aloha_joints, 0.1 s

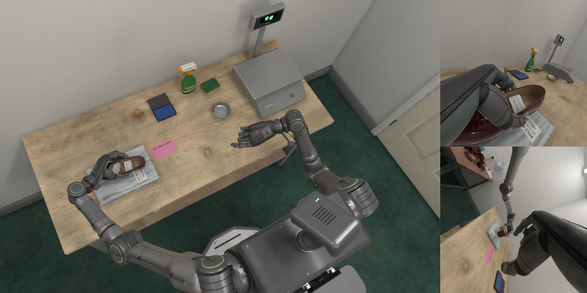R joints 18 19 127 77 -85 -65, 525 -116 267, 50 45 -74, -24 89 38, 49, tips 17 9 148, 18 101 149, 8 52 88, -12 48 78, -25 47 71. L joints 33 34 44 102 -76 -37, 706 363 99, -15 -79 -59, -92 33 -21, 60, tips 18 -10 148, 25 -91 149, 5 -86 149, -15 -84 144, -33 -86 130. Torso joints 814. Camera 109 370 1584, 30 -27 -91, -48 -87 10
[0.577, 0.596, 0.767, 1.786, -1.323, -0.648, 0.53, 0.018, -0.010, 0.148, 0.025, -0.091, 0.149, 0.005, -0.086, 0.149, -0.015, -0.084, 0.144, -0.033, -0.086, 0.130, 0.322, 0.331, 2.217, 1.335, -1.478, -1.138, 0.43, 0.017, 0.009, 0.148, 0.018, 0.101, 0.149, 0.008, 0.052, 0.088, -0.012, 0.048, 0.078, -0.025, 0.047, 0.071, 0.814]

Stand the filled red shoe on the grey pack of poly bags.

[0.589, 0.597, 0.725, 1.784, -1.332, -0.677, 0.40, 0.019, -0.030, 0.146, 0.025, -0.083, 0.148, 0.005, -0.076, 0.147, -0.015, -0.081, 0.144, -0.033, -0.086, 0.130, 0.322, 0.331, 2.218, 1.336, -1.478, -1.138, 0.43, 0.017, 0.010, 0.148, 0.018, 0.101, 0.149, 0.008, 0.052, 0.088, -0.012, 0.048, 0.078, -0.025, 0.047, 0.070, 0.814]
